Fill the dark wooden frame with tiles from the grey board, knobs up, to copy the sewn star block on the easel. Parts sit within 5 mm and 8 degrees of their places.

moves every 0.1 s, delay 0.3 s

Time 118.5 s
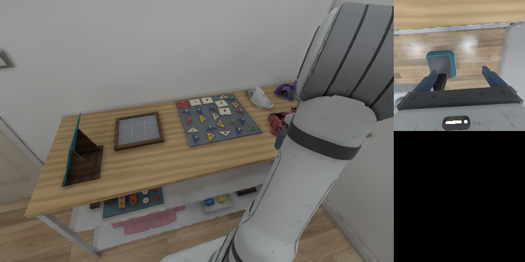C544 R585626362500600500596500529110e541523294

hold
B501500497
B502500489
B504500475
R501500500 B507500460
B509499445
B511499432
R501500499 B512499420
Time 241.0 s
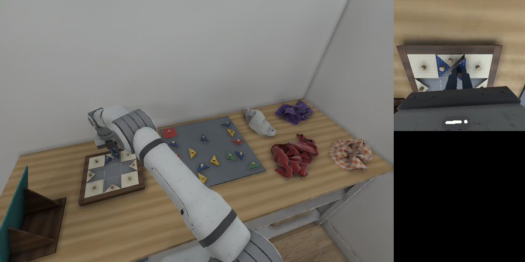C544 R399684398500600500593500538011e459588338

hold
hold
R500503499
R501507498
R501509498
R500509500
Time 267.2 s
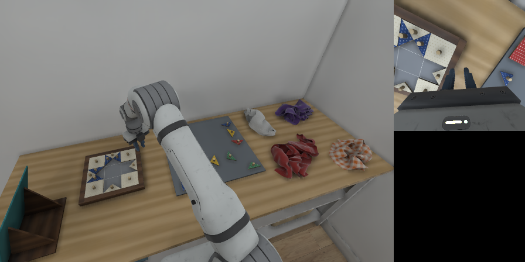C544 R431679406496600503569500572022e477568341

R550500526501514501500
R550500526501515500500
R550499526501515500500
R550499526501515500500
R550500526502515500500
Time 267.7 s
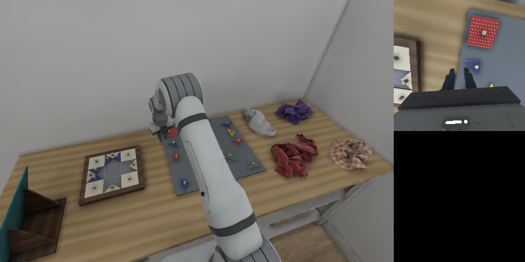C544 R458680420496600506586501550022e492566348

R550500525502515500500
R550499526501515500500
R550500526501515500500
R550501526501514500500
R550499526501514500500
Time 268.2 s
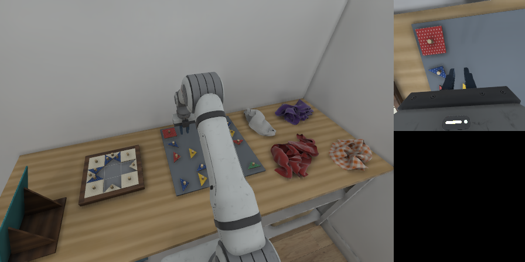C544 R485679434497600509597500524022e506569355

R551499525501515499500
R551500526502515499500
R550502526502515500500
R550505525501515500500
R549508525501515499500
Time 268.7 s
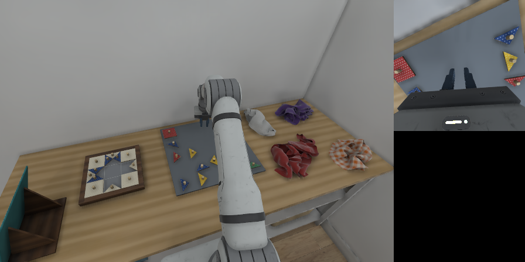C544 R513679448500599510600500497022e520577361

R545510523502514499500
R536510518502514499500
R526510513501513499500
R514508508501509500500
R506506503501504500500
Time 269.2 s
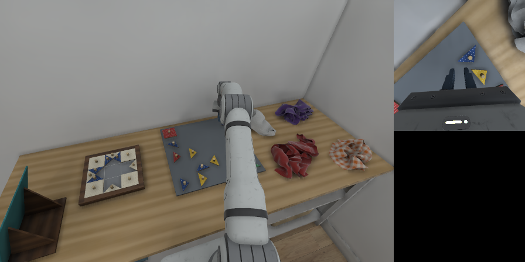C544 R539682462504599512595500469022e532594367

hold
R500500500
hold
hold
R500504500
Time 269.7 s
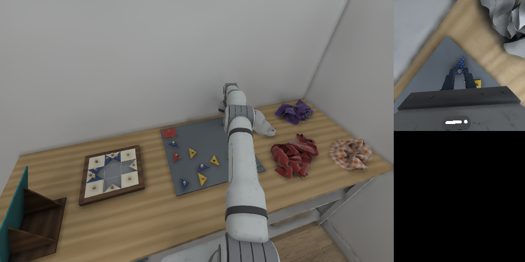C544 R547686466506599513590500456022e536604369

R500508500
R500511500
R500510499
R500509499
R500506500
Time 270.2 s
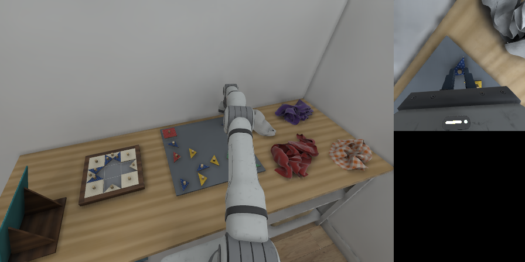C544 R547688466506599513590500457022e536605369

hold
R500501500
hold
hold
R500499500500500500478
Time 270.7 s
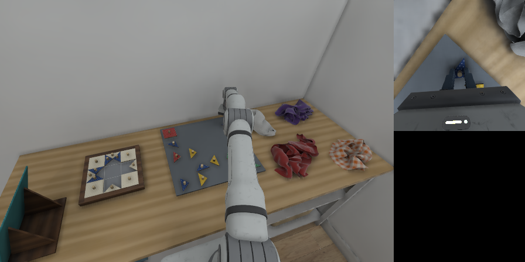C544 R547692466506599513590500457022e536608369

hold
hold
hold
hold
R500496500
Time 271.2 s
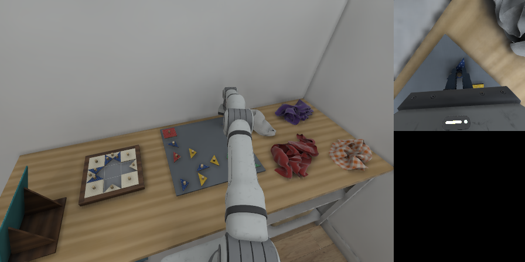C544 R547692466506599513590500457011e536608370

R500491499
R498484498
R494480496
R485478491500501500500
R475479486
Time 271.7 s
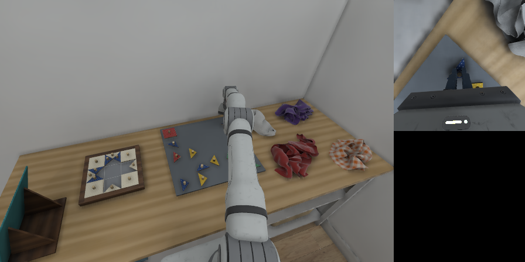C544 R547690466506599513590500457011e536607369

R465484480
R458491476
R454496474499501500500
R453498473
R454499473
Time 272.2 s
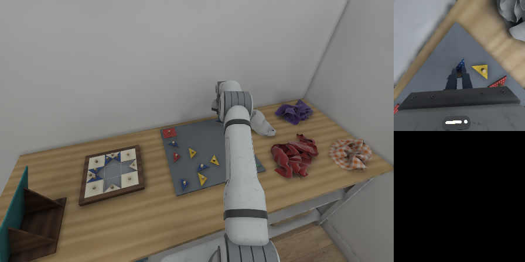C544 R534680459506599513590500456011e530589366

R454499473
R454499473500501500500
R453500473
R453500473
R454500473500500501500
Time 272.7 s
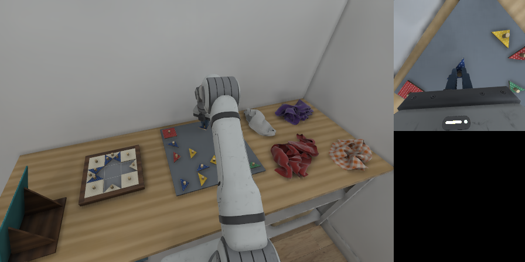C544 R509679444507599512589500455011e517574359

R454500473500501501500
R454499474
R454499474
R454499473
R454500473500501500500
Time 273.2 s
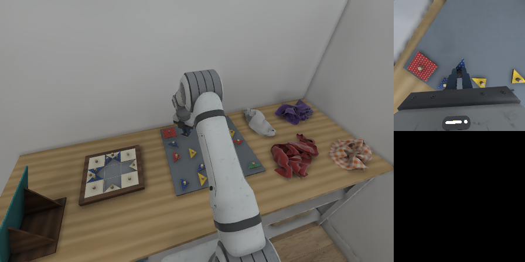C544 R486679431507599513588500453011e503566352

R454500473
R453500474
R453500474
R454500473499501501500
R454500473
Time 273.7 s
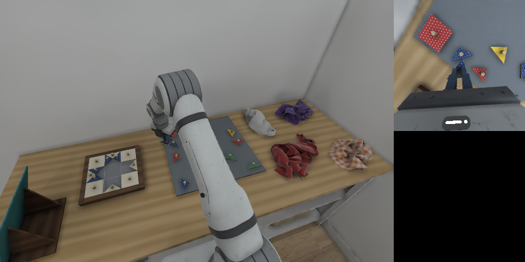C544 R461679417507599513588500452011e490563345

R454501473500501500500
R454503474
R456505475
R459507476
R467507481500501501500
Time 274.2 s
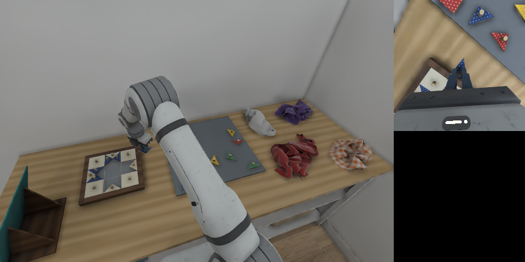C544 R436680402507599512587500451011e476564337

R477508486
R487506493
R495504497
hold
hold
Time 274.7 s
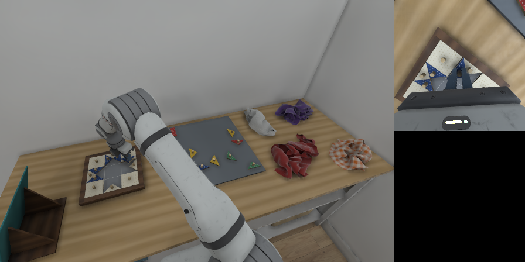C544 R416684390507599512587500450011e465569332

hold
R500503499
R500507499500499500500
R500509499
R500509500
R501506500
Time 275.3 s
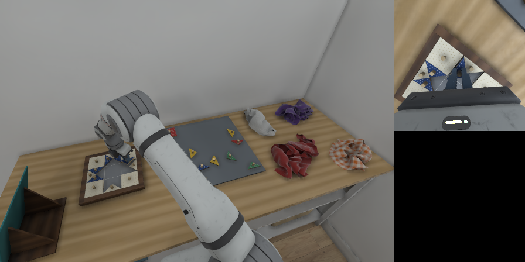C544 R415685390507599512587500450011e464570332

R501504500
R501503501
R502503501
R501502501
hold
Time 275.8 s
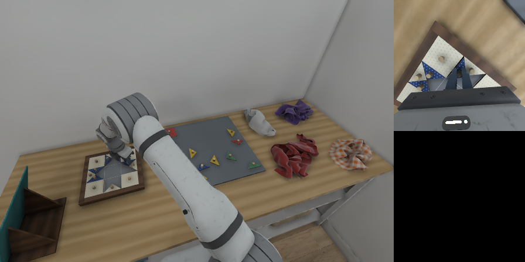C544 R415689390507599512587500451011e463572333

hold
R500500500500500500511
hold
hold
hold
hold
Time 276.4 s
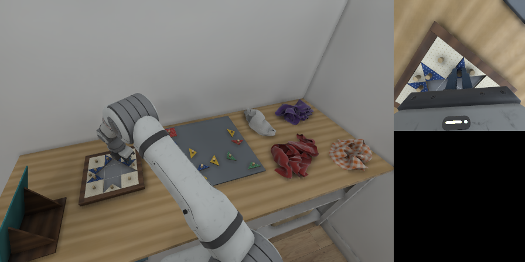C544 R416690390507599512587500451011e463573333

hold
R500498500
R500495500
R500490500
R501486500
R503484502499499500500
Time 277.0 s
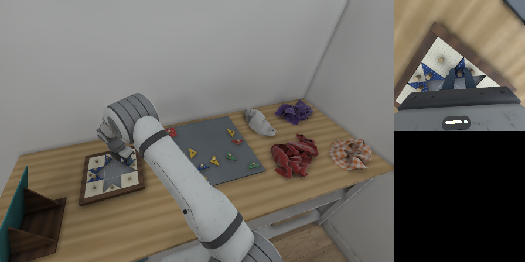C544 R416689390507599512587500451022e463573333

R507483505499497500500
R516486510498495501500
R526490516498493501500
R535495523498492501500
R541498527497492501500
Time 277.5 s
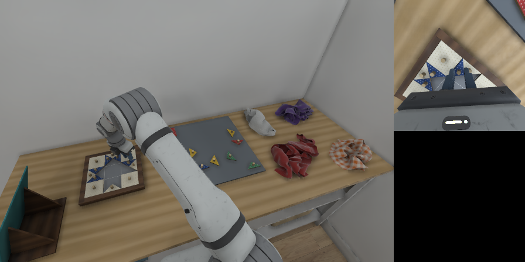C544 R418682392506599511589500454022e466568332

R544500529497492501500
R544500529498492501500
R544501528498492501500
R544503528497492500500
R543506528497493500500
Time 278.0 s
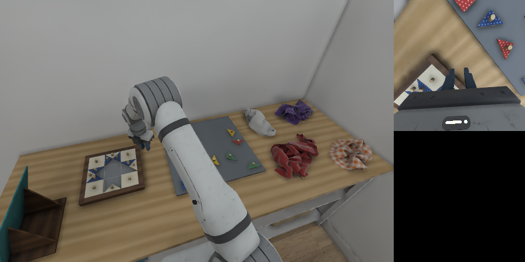C544 R438680405502600507594500467022e478565339

R541509527498493500500
R536511523498492500500
R527510518498493500500
R517510511498494500500
R508507505
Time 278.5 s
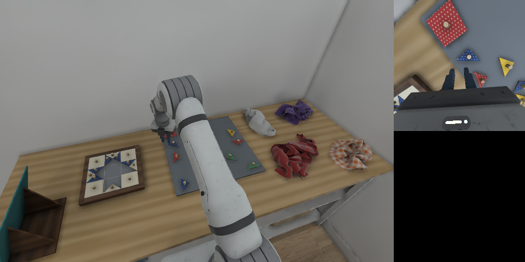C544 R461683420500600503598500481022e491569349

R503504501500499500500
hold
hold
hold
R500503500
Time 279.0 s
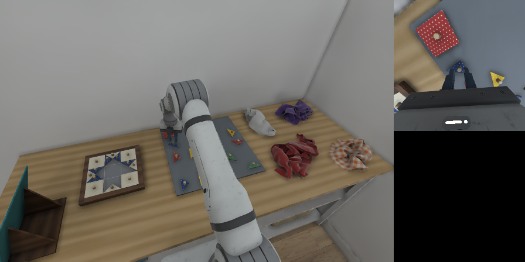C544 R468687424500600500599500488022e495574354

R500507500
R500510500
R500511500
R501509499
R501506499
R500503500
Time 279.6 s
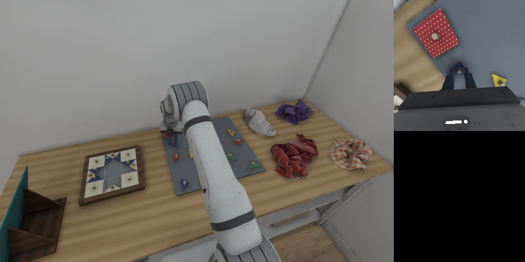C544 R468690424500600500599500488022e495575355

hold
hold
hold
R500499499500500500478
hold
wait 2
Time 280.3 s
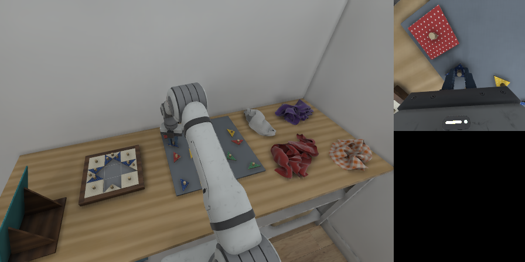C544 R468693424500600500599500488022e494577356

hold
hold
R500498500
R500494500
R499487499500499500500
R498482497500497500500
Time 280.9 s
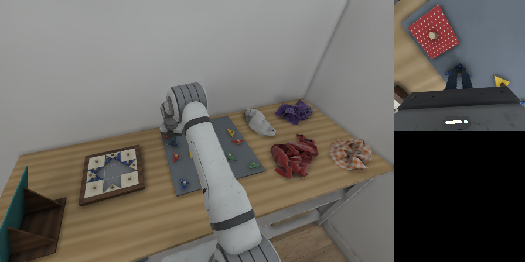C544 R468692424500600500599500488011e494577356

R492479492500495500500
R484479486500492500500
R476482478499490500500
R468488471499489500500
R464494467500489500500
